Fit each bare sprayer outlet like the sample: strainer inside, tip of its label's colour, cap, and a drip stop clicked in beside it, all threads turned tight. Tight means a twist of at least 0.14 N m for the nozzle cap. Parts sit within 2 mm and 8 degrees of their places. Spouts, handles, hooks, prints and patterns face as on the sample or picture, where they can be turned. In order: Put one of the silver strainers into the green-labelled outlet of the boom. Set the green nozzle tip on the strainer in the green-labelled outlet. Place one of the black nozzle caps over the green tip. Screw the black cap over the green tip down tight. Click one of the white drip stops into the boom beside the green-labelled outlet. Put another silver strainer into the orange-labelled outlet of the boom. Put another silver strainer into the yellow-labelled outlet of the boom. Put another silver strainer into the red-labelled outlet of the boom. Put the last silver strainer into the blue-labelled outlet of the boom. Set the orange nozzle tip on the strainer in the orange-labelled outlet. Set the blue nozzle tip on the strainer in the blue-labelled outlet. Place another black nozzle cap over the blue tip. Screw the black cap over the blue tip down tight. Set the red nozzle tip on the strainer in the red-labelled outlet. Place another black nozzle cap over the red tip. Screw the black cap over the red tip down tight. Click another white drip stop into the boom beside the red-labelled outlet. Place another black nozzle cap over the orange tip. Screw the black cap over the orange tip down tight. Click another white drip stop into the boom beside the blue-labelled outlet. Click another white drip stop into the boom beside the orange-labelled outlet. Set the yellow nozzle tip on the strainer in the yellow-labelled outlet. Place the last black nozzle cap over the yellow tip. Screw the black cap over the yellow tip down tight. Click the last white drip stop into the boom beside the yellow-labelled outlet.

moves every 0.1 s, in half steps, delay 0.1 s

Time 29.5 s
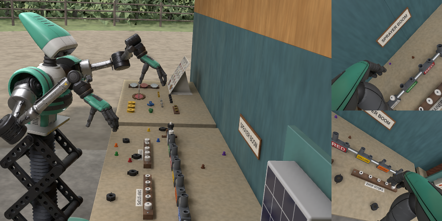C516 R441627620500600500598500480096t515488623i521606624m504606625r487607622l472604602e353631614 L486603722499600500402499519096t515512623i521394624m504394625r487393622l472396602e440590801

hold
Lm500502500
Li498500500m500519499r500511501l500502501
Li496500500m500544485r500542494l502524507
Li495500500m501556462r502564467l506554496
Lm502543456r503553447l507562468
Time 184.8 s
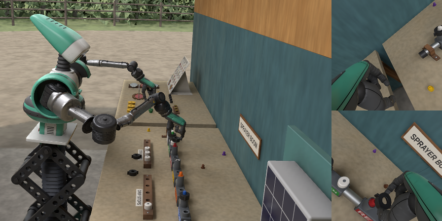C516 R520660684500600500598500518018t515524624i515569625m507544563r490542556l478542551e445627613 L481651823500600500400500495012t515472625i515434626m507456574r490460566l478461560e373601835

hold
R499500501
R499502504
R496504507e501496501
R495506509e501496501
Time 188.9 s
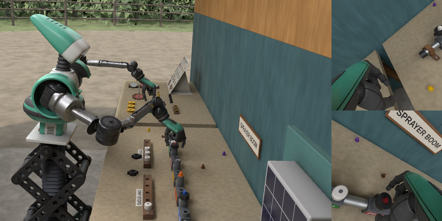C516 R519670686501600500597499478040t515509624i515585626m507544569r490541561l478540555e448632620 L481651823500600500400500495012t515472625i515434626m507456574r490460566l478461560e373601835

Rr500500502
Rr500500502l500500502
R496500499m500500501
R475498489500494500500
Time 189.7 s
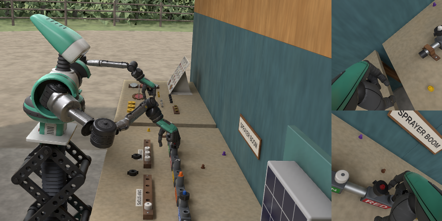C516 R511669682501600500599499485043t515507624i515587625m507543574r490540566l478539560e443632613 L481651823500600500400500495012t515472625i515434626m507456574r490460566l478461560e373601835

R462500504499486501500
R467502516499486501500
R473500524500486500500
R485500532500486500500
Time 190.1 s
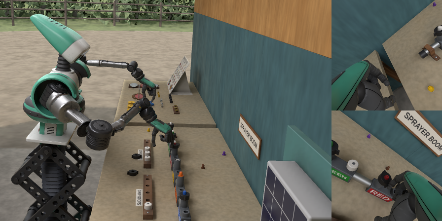C516 R503669683500600500600500494044t515507624i514588625m507543574r490540566l478539560e440632609 L481651823500600500400500495012t515472625i515434626m507456574r490460566l478461560e373601835

R498500536500486500500i501498500e514496515
R510500533501486501500
R521500527500486500500
R532500518500486500500i501500500
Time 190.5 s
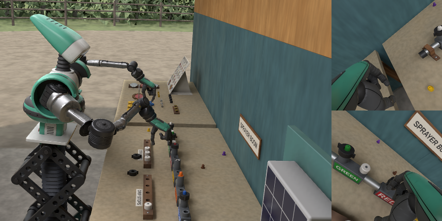C516 R504669690500600500600500504043t515507624i514585625m507543574r490540566l478539560e442632611 L481651823500600500400500495012t515472625i515434626m507456574r490460566l478461560e373601835

R537500506500488500500i501501500
R539500495500488500500
R539500484500486500500i501502500
R532500470501486499500i500503500
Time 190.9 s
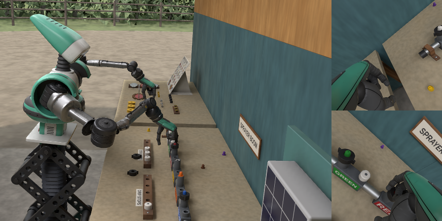C516 R511670691500600500599500514042t515507624i516584625m507543574r490540566l478539560e444632614 L481651823500600500400500495012t515472625i515434626m507456574r490460566l478461560e372601835

R523500459501488499500
R509500454500488500500i499503500
R497500455500488500500
R483500458500488500500i499500500
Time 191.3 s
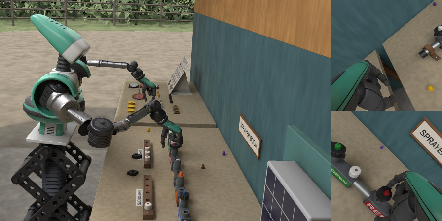C516 R515670683500600500597500524044t515507624i516589625m507543574r490540566l478539560e441630610 L481651823500600500400500495012t515472625i515434626m507456574r490460566l478461560e372601835

R475502465500486500500
R467502476500486500500i499497500
R462500488500488500500i499496500
R460500502500488500500
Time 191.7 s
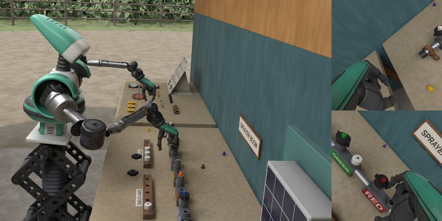C516 R510670677501600500594499533045t515507624i515590625m507543574r490540566l478539560e435629602 L481651823500600500400500495012t515472625i515434626m507456574r490460566l478461560e373601835

R465500515500486500500i500495500
R476500524501486501500e501494499
R485500532501486501500i501497500
R498500536500486500500
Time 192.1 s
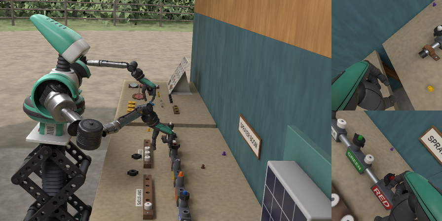C516 R504670680501600500591499542043t515507624i514586625m507543574r490540566l478539560e433629599 L481651823500600500400500495012t515472625i515434626m507456574r490460566l478461560e373601835

R509500535499486501500
R523500528500486500500
R532500521500486500500i501501500
R539500508500486500500i501503501
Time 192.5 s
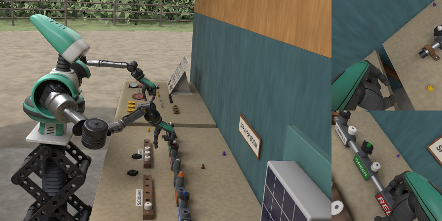C516 R506670687500600500586500551042t515507624i515583625m507543574r490540566l478539560e437629604 L481651823500600500400500495012t515472625i515434626m507456574r490460566l478461560e373601835

R542500498500488500500
R542500483501488499500i500504500
R535498472501488499500i500503500
R526498462500488500500
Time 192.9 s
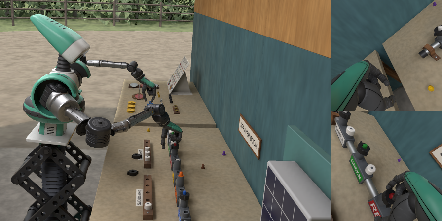C516 R514670686500600500581500559043t515507624i516586626m507543574r490540566l478539560e440629607 L481651824500600500400500495012t515472625i515434626m507456574r490460566l478461560e372601835

R514500457500488500500i499501500
R502500456500486500500
R492500461500488500500
R491500474500492500500
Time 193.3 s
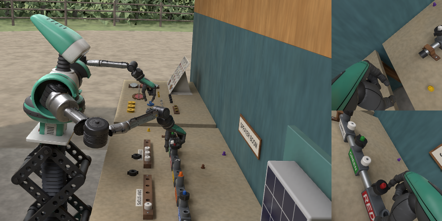C516 R517670677500600500575500567045t515507624i515590626m507543574r490540566l478539560e438628604 L481651823500600500400500495012t515472625i515434626m507456574r490460566l478461560e372601835

Ri499497499
R497500500500500500500i499496499
hold
Ri500496500
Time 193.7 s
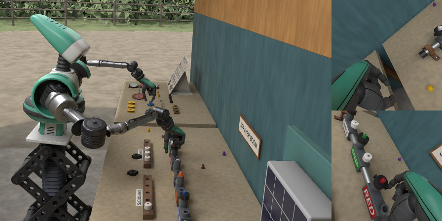C516 R516670675500600500573500568044t515507624i514589625m507543574r490540566l478539560e436628602 L481651823500600500400500495012t515472625i515434626m507456574r490460566l478461560e373601835

R501500501t500503500
R512500516t500509500i501498501
R522500533t500502500i501496501
R518500540t501509500i501489500m500500498r500500498l501500499
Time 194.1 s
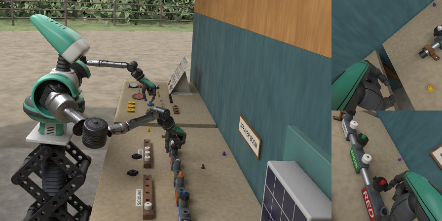C516 R518671677500600500573500568038t515512624i515586625m507543574r490540566l478539560e437628604 L481651823500600500400500495012t515472625i515434626m507456574r490460566l478461560e373601835

R508500539t501514498i501480498m500500497r500500497l501500497
R500500533t500503500i500498500m500500501r501500500l501500500e514496515
R496498523t500501500i500502500m500500502r500500501l500500501
R494498516t500501500i501495499m500500501r500500501l500500501
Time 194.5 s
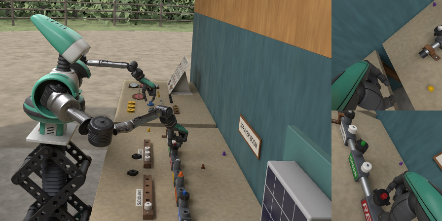C516 R519671685500600500573500568025t515520624i515576625m507543573r490540565l479539558e442629609 L481651823500600500400500495012t515472625i515434626m507456574r490460566l478461560e373601835

R496498510t501515498i502481497m500500497r500500497l500500498
Rt501522496i502475495r500500497
Rt499496501i499504501m500500501r500500501l500500501
R500500500t500500501i500501500
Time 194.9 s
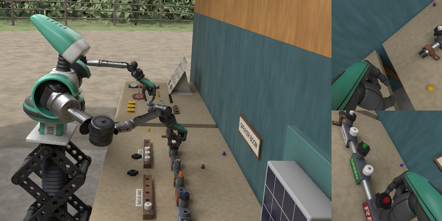C516 R519671687500600500573500568018t515524624i515570625m507543571r490540563l479539557e442629610 L481651823500600500400500495012t515472625i515434626m507456574r490460566l478461560e373601835

Rt500510498i501492498m500500501r500500501l500501500
Rt501520495i502481495m500500497r500500497l501500497
Rt502522494i503479495l501501497
Rt502522494i503479495m500500497r500500497l501501497
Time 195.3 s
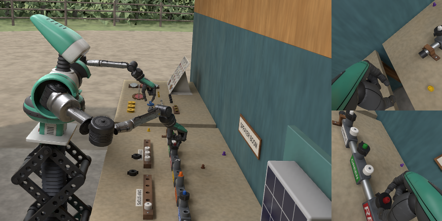C516 R519671687500600500573500568018t515524624i515570624m507543572r490540563l479539557e442629610 L481651823500600500400500495012t515472625i515434626m507456574r490460566l478461560e373601835

Rm500500497r500500497
Rm500500497l500500498
Rm500500497r500500497l500500498
hold
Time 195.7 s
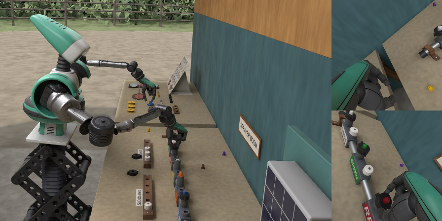C516 R519671687500600500573500568017t515524624i516569625m507543568r490540560l479540554e442629610 L481651823500600500400500495012t515472625i515434626m507456574r490460566l478461560e373601835

R500500500500502500500m500500497r500501497l500501498
R500500500500516500500
R500500500500530500500
R500500500500536500500i502480494m500501498r499501499l500501498
R500500500500538500500
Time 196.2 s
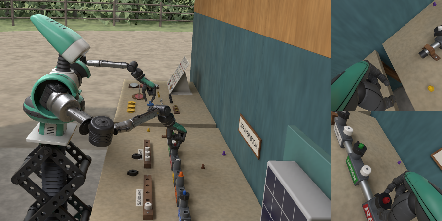C516 R519671687500600500580499560017t514524624i516569625m507543565r490541557l479541552e442629610 L481651823500600500400500495012t515472625i515434626m507456574r490460566l478461560e373601835

R500500500500540500500
R500500500499540501500t506523494m500501499r500501499
R501500499499538501500
R501500499500538500500
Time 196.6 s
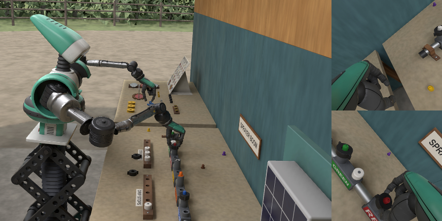C516 R519671687500600501594500535018t512524624i516569625m507545563r490542556l478542551e443630611 L481651823500600500400500495012t515472625i515434626m507456574r490460566l478461560e372601835

R500500497499540499500
R500500497499538501500t508523494r500501500
R500500500499528501500
R500500497500520500500t510523494
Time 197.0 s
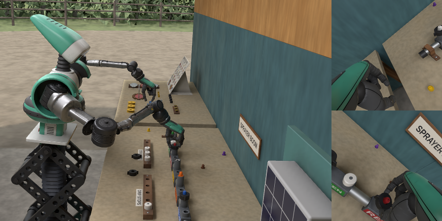C516 R519671687500600500600500509018t511524624i517569625m507545563r490543556l478542551e445631615 L481651823500600500400500495012t515472625i515434626m507456574r490460566l478461560e372601835

R499500499500516500500
R499500499500514500500e506494508
R500500500500514500500t511523494
R500500497500514500500
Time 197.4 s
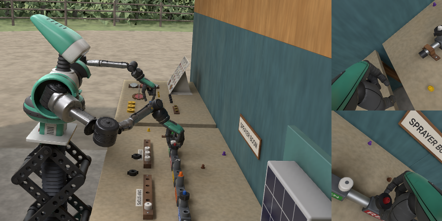C516 R519671687501600500600499497018t511524624i517569625m507545563r490543556l478542551e446631616 L481651823500600500400500495012t515472625i515434626m507456574r490460566l478461560e373601835

R499500499499514501500
R500500500500498500500t513523493
hold
hold
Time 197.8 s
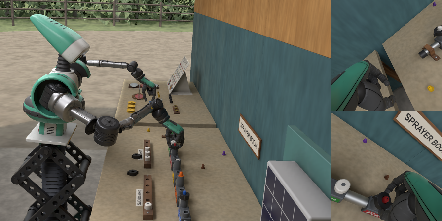C516 R519671686500600500600500492018t513524624i516569625m507545563r490543556l478542551e446631617 L481651823500600500400500496012t515472625i515434626m507456574r490460566l478461560e373601835

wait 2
R500498506t508517496i501485496
R500496506t503506499i500495499
Rt500499500i500501500
R500496506t500499500i500501500
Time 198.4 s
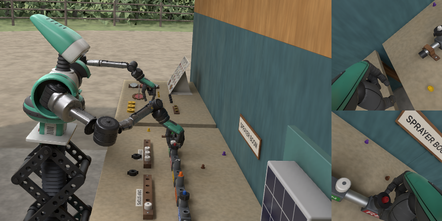C516 R519671686501600500600499494019t513523624i516569625m507545563r490543556l478542551e446631617 L481651823500600500400500495012t515472625i515434626m507456574r490460566l478461560e373601835

R499494504t501499500i500502500
R499492504t501498500i500502500
R499482501t502494500i501506500m500499502r500499501l500499501
R499470501t502498500i500502500m500499504r500499502
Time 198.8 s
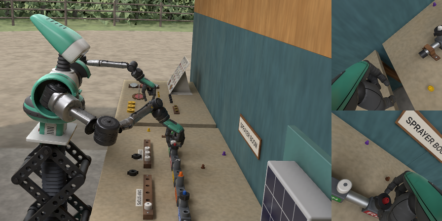C516 R519670687501600500600499494023t513521624i516572625m507545563r490543556l478542551e446631617 L481651823500600500400500495012t515472625i515434626m507456574r490460566l478461560e372601835

R486458509500496500500t501500500i499500500m500499505r500500503
R469456523500494500500m500500506r500499504l501498505
R444472542500490500500m500500506l501499504
R425492557500484500500t500501500m500500505r500497504
